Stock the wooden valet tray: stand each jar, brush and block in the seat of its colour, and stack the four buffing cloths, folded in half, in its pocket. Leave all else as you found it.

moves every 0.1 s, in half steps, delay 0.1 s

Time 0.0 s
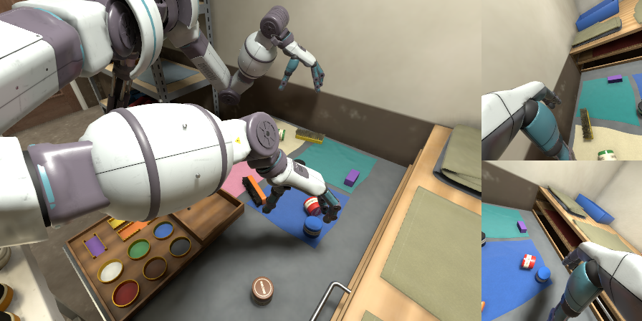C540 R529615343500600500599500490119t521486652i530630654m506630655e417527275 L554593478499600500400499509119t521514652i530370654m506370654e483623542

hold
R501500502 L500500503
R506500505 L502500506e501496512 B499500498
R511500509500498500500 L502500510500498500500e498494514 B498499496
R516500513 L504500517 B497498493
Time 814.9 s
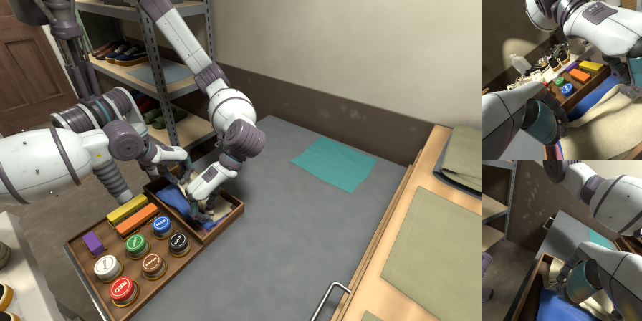C540 R441637395500600500579500562000t523551652i530571654m506568653e334565308 L467637360492599494578510561000t523453652i531435654m507438653e468588484

hold
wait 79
Rt501515494i499487495m501496498 Lt501483494i498513495m500502499
Rt500504498i500495498m500502500 Lt500493497i498503497m499495500
Rt499491501i500505500m500509501 Lt499505500i499491500m499486501
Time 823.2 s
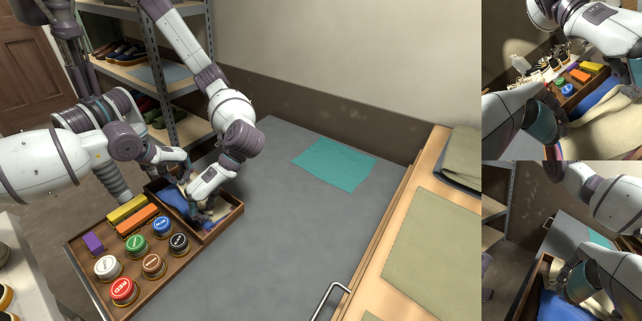C540 R441637395500600500579500561000t522551652i530571654m506568653e333565308 L467637360492599494578510561000t523453652i531435655m507438653e468588484

Rt499486501i500509500m500512501 Lt499511501i500486500m499483502
Rt499484502i500511501m500510501 Lt499514502i500486501
Rt500491501i500506500 Lt500508502i500492501
Rt500497500i500502500 Lt500502500i500498500
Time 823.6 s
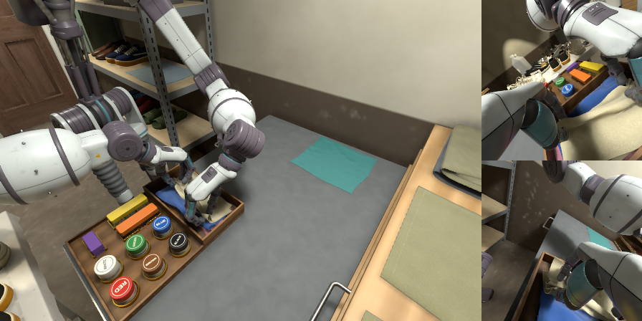C540 R441637395500600500579500561020t521538653i530578654m506579654e333565308 L467637360492599494578510561020t521462653i530422654m505422654e468588484

hold
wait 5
R500496500 L500496500
R500490500500498500500 L502488499500498500500
R500482500 L503480500502496499500
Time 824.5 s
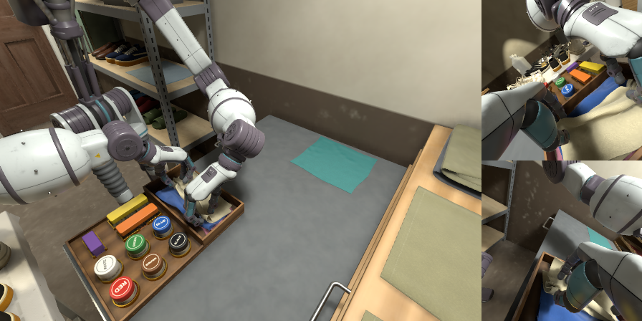C540 R441636395500600500579500561025t521536653i530580654m506580654e333565308 L466637360492599494578510561023t521464653i530420654m505420655e468588484

R501478502500496500500 L505474504502496499500
R502472506502494499500 L509470506502494496500
R503470508502490496500 L516470509502492496500
R504470512504490495500 L518472512503490498500
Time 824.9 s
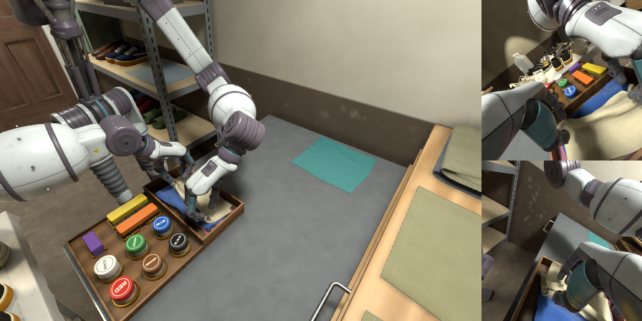C540 R441632395500600501577499564025t521536653i530580654m506580654e334563306 L468631361494600495576508564023t521464653i530420654m505420655e469587485

R505472514505490494500 L520476515503490498500
R506476515507490495500 L519478513505492497500
R505482511505492497500 L515482511502494496500
R503490508 L510488508502496499500
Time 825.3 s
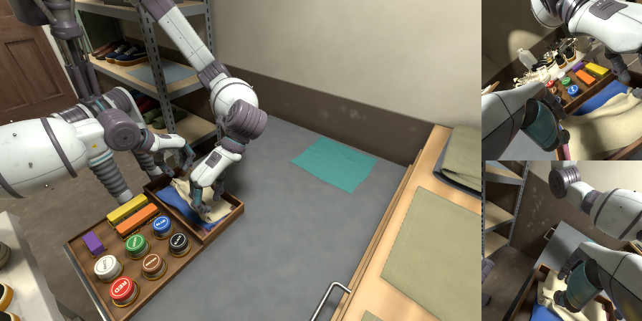C540 R442626398504600504572494569025t521536653i530580654m506580654e335561304 L472626364496600497572505569023t521464653i530420654m505420655e471586488

R501494504502498499500 L506496505502498499500
hold
hold
hold
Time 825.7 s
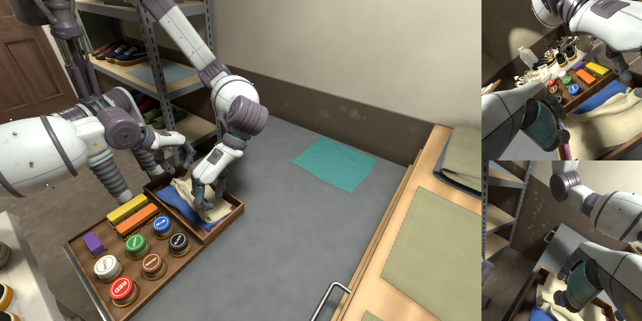C540 R443625399505600505571493570025t521536653i530580654m506580654e336561304 L473625365497600497571504570023t521464653i530420654m505420655e472585489

R501502502t500502500i500498500m500497500 Lt500498500i500502500m500504499
R501506502502498499500t500505500i500494500m500495500 L500502500500498500500t500496500i500506500m500506499
R502510503t500509500i500491500m500495500 L503506500i500504500m500505500
R502514503503496498500t500503500i500495500m500495500 L504510502500496500500t500496500i500505500m500504500
R505518507504496495500t500503500i500495500m500495500 L505512504500496500500t500497500i500504500m500504500
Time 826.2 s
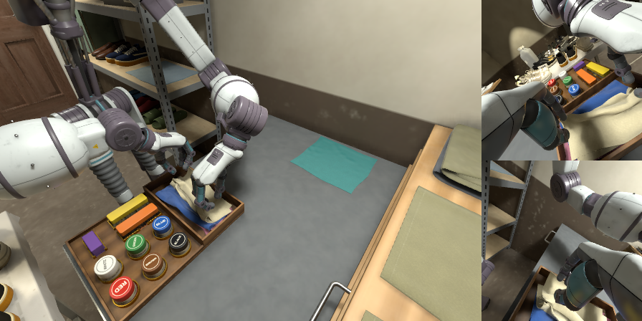C540 R443626399505600506570492571015t521540653i530575655m506576655e336561304 L473626365497600497570504571016t521461653i530424654m505425654e472586489

R505520507505496494500t500502500i500498500m500496500 L505516504500494500500t500497500i500504500
R505522507507496495500 L507516503t500497500i500503500
R503522505505496497500t500499500i500499500 L504518502500496500500t500501500i500501500m501500500
R502522503t500503499i500496499m500498499 L503518500t500496499i500504499m500502500
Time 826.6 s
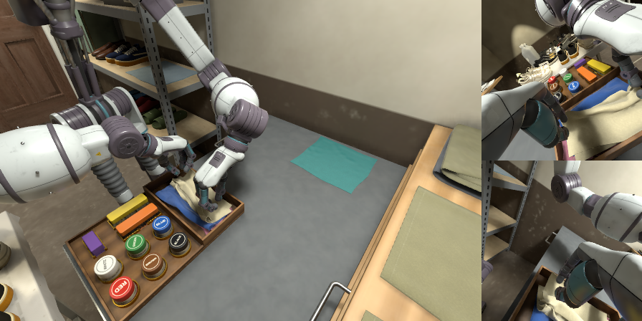C540 R444630401508599509568488572007t522544653i530571655m506571655e336562304 L474629365497600497568504573008t522457653i530429655m505429654e471586490

R500524503t500500501i500499500m500499500 L500520500498498501500t500500501i500501500m500500501
R500524500t500500501 L499518498t500500501m500499500
R500524500t500504499i500498499m500498500 L497518500t500495499i500503499m500502499
R497522495t500501500i500501500m500501500 L497516495497500502500t500498500i500499500m500499500
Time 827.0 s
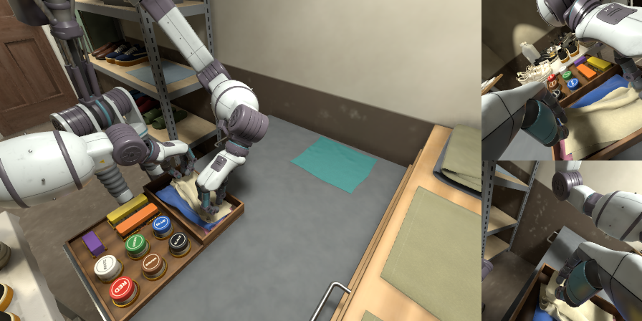C540 R444635401509599510567486573006t521544653i530569654m506570654e336563305 L474633365497600497567504574006t522457653i530430654m506429655e469587490

R491518491498500501500m500501500 L494514492m500500501
R488510486497500502500 L490508490495500503500m500499501
R487502485495500503500 L489504488495500503500
R486498483495500503500 L489502488495500503500
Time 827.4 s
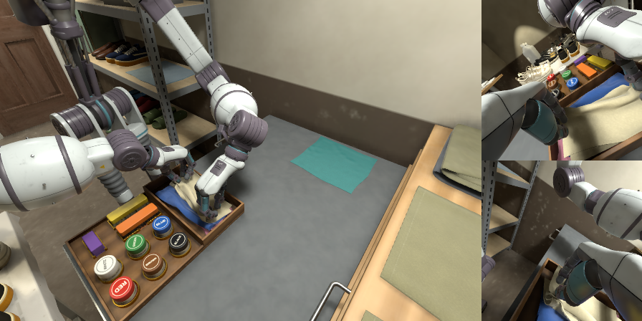C540 R443638400508599509567488573005t521545653i530570654m506571654e335563305 L473635364495600495567507574005t521454653i530430654m506429655e468588490

R486498483495500503500 L488502486495500503500
R485500481 L489502488
R485500481498500504500e497482485 L488502489498500504500
R485500486496500505500e498484487 L490500490498500504500
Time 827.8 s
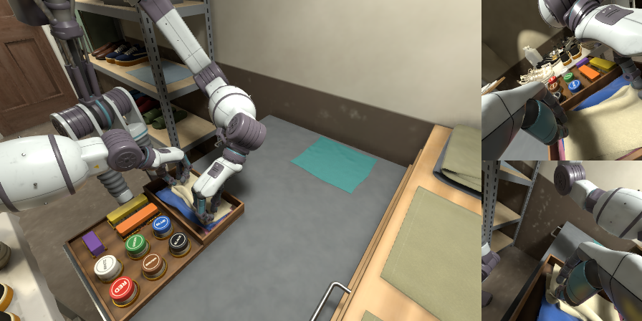C540 R440638396506600506567491574005t521545653i530570654m506571654e334560304 L471636361493599492567511574005t521455653i530430654m506429655e466589489

R489498488 L491500491497500502500
R491500491497498502500 L495498493497500502500
R494500495
hold
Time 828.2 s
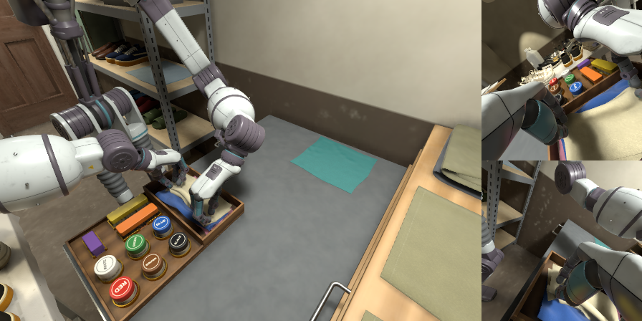C540 R437638393504600504567494574005t521545653i530570654m506571654e333558302 L469635359491599490567514573005t521455653i530430654m506429655e465590488

hold
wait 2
R499500498
R498500497 L499500498
R495500493498500501500 L499500498498500501500
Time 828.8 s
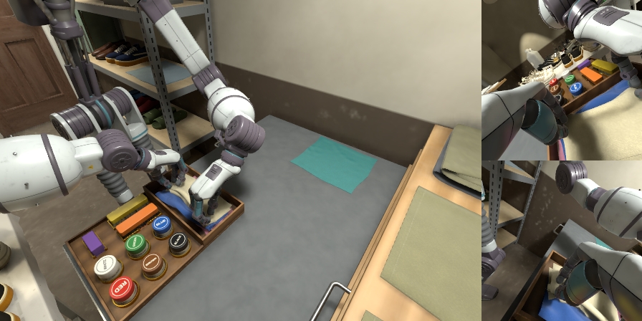C540 R437638393504600504567495574005t521545653i530570654m506571654e333557302 L469635359490599490567514573005t521455653i530430654m506429655e465590488

R494500492497500502500 L498500497
R493498490496500505500 L499502498497500502500
R492498489496500505500 L498502497497500502500
R492498489496500505500 L498502497497500502500
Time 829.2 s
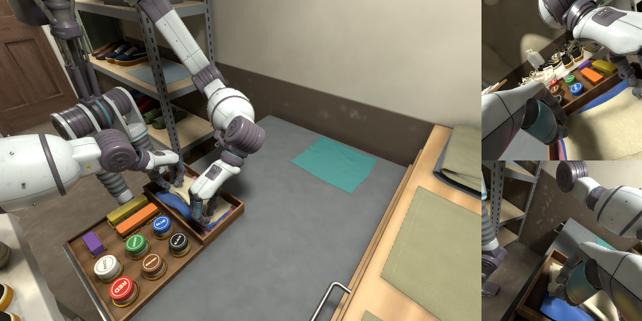C540 R436638392502600502567497574005t521545653i530570654m506571654e333557301 L469635358489599489566516573005t521455653i530430654m506429655e465590487

R491498487493500505500 L496500498497500502500
R492498489495500503500 L497500500
R493500490495500503500 L499502498498500501500
R495500493 L499502498498500501500
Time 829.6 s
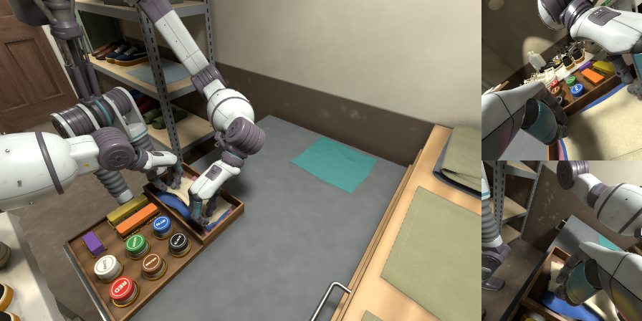C540 R434637389499600499567502574005t521545653i530570654m506571654e332555300 L468636358488598487566518573005t521455653i530430654m506429655e464590488

R498500497
L500500500
hold
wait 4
R500490500t500497500i500504500m500503500 L500492500t500503500i500497501m500498500
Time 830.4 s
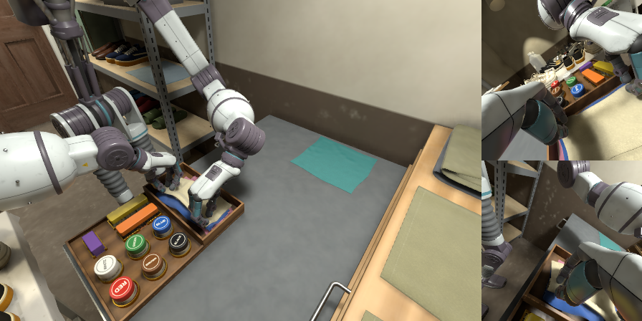C540 R433637388498600497567503574005t521545653i530570654m506571654e332555300 L468636358487598486566519573005t521455653i530430654m506429655e463591488

R501478502t500494500i500507500m500507500 L501484502503500498500t500506500i500494501m500494500
R510460503t500491500i500510500m500509500 L506466501505500494500t500509500i500491500m500491500
R521448510t500489500i500511500m500511500 L512454504507500493500t500511500i500490500m500489500
R545444520t500489500i500511500m500511500 L533448509508500490500t500511500i500489500m500489500
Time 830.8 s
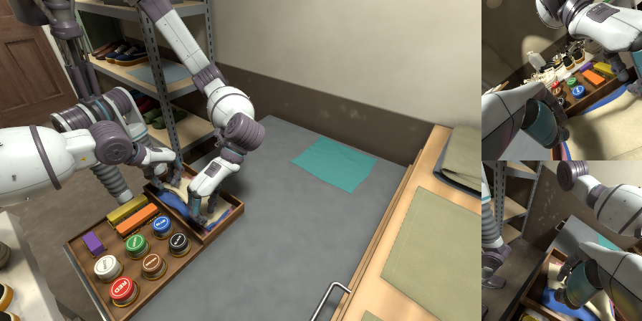C540 R434632389498600497567503574020t521538653i530578654m506578654e333554299 L469631358490599488567515573019t521461653i530423655m506422655e465590488

R567450529502502499500t500489500i500511500m500511500 L555452515506500488500t500511500i500489500m500489500
R582460533503502498500t500489500i500511500m500511500 L571458518505500487500t500511500i500489500m500489500
R586466535t500488500i500511500m500511500 L575462521504498488500t500512500i500489500m500489500
R586472535502500499500t500489500i500509500m500510500 L574466519504498488500t500511500i500490500m500490500
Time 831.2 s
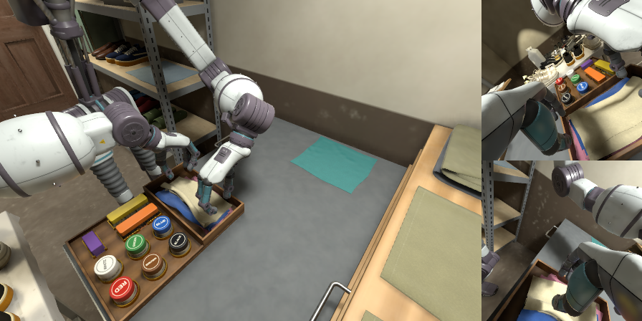C540 R448623394499600499568501574048t521524653i530592654m506593654e343558301 L480622361499600492567507574046t521475653i530408655m506408655e472585488

R589478533502500499500t500493500m500506500 L575470521502500489500
R592488531 L580476520501500492500e529478504
R592498531 L581484519500500493500
R592502531 L583492518
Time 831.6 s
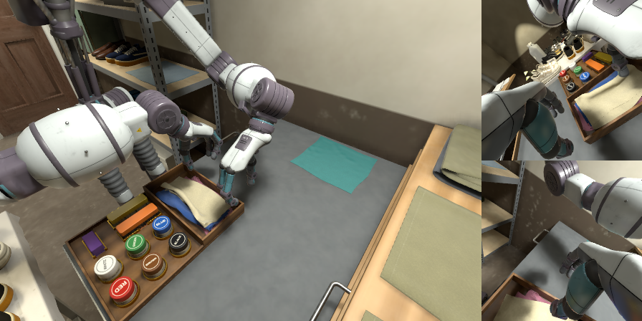C540 R465619401499600500567501574064t521516653i530599654m506600654e361564306 L496617365505600493567502574063t521484653i530401655m506400655e479580490

R594502530 L586496518499500496500
R594502530 L586498518
R594502530 L583500518498500497500
R591502529500500497500 L585500516
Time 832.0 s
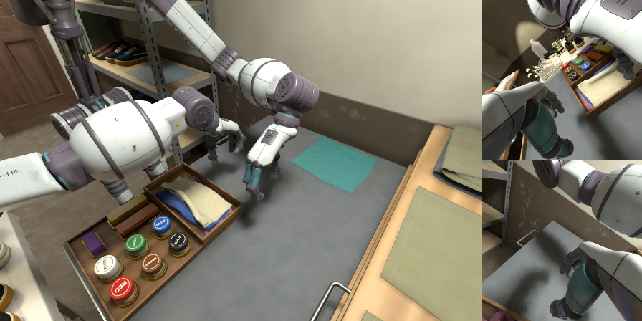C540 R484620407499600500567501574064t521516653i530599654m506600654e379568314 L513616369507599493567500574063t521484653i530401655m506400655e485575490

R593502528 L585500516498500497500
R591504529e580498542 L585500516
R594504530e580494544 L583500518498498497500
R592504531 L586500518
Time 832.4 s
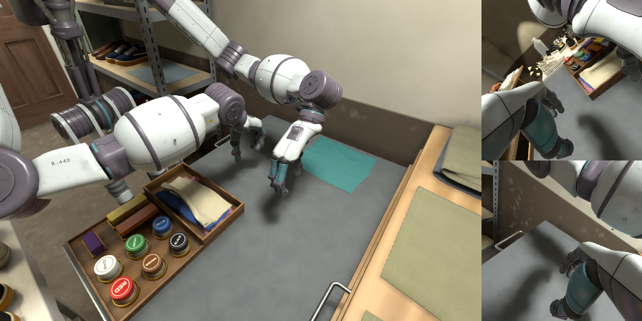C540 R503620413499600500567501574064t521516653i530599654m506600654e395569322 L530616372509599491567501574063t521484653i530401655m506400655e490571488

R592504531 L584500519498500497500
R592506531 L583502518499500496500
R591508529 L583504520499500496500
R591516529 L582506523
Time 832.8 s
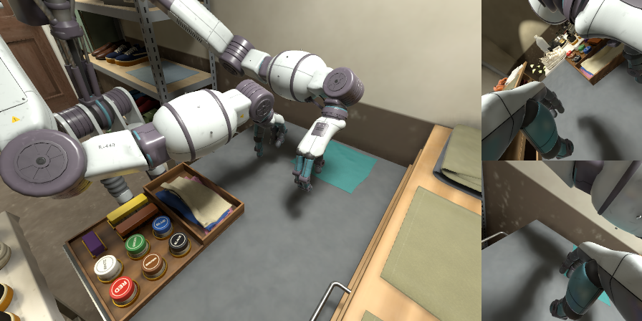C540 R522621419499600500567501574064t521516653i530599654m506600654e411568333 L547616375510599490567501574063t521484653i530401655m506400655e494565485

R591522529 L582510526
R587528530 L578516528
R586530528500500497500 L576518532
R586532528 L576520535
